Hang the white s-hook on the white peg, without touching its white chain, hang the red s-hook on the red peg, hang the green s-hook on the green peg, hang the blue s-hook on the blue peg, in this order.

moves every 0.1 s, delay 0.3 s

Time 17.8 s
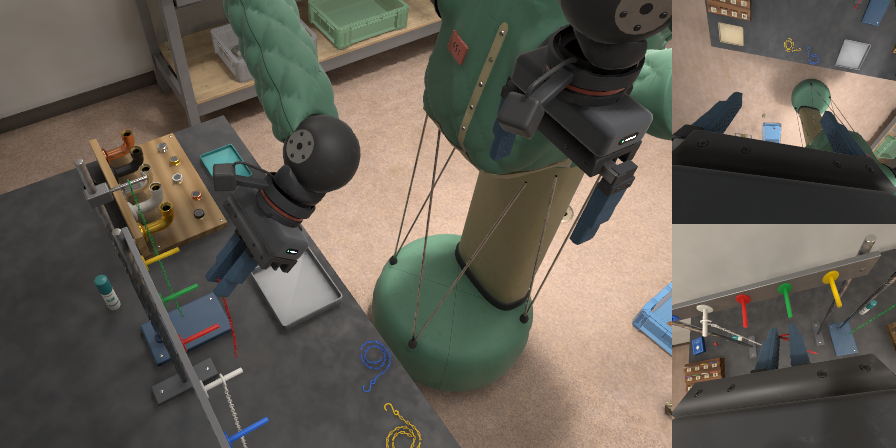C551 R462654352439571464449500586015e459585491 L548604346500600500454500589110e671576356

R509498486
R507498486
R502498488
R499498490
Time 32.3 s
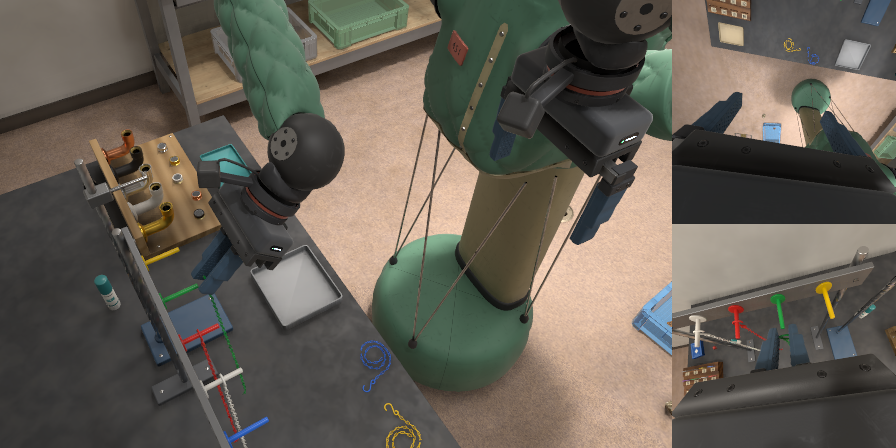C551 R456654353439570464449500586015e456587493 L548604347500600500454500589110e671576356

R490499496
R492499497
R496500499
R498500500500500500519
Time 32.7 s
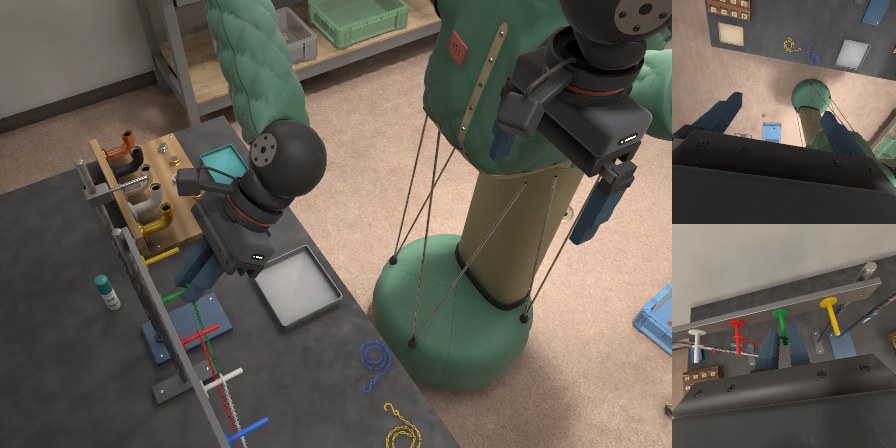C551 R451654350439570464449500586015e456588492 L548604346500600500454500589110e671576356

hold
hold
hold
hold
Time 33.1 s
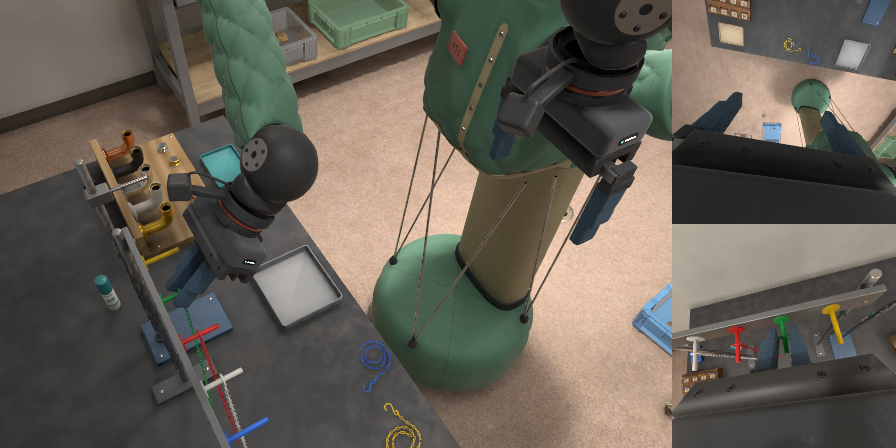C551 R450655349439570464449500586027e456590491 L548604346500600500454500589110e671576356

hold
hold
hold
hold
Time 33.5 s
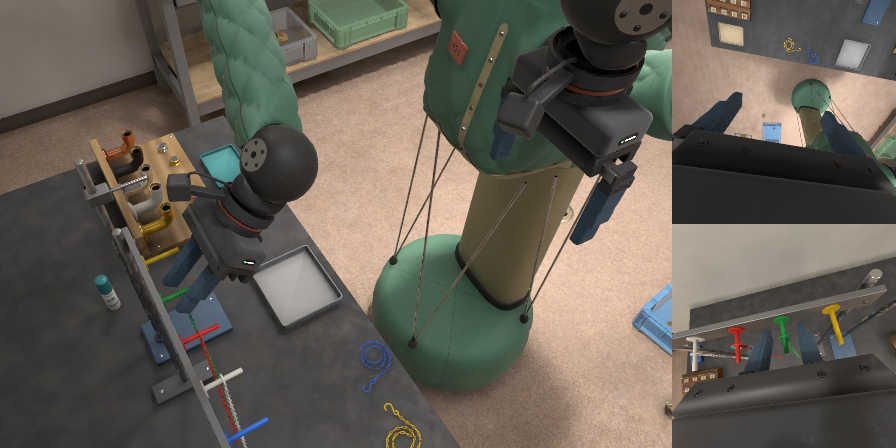C551 R450655349439570464449500586034e456590491 L548604346500600500454500589110e671576356

hold
hold
hold
R506498505
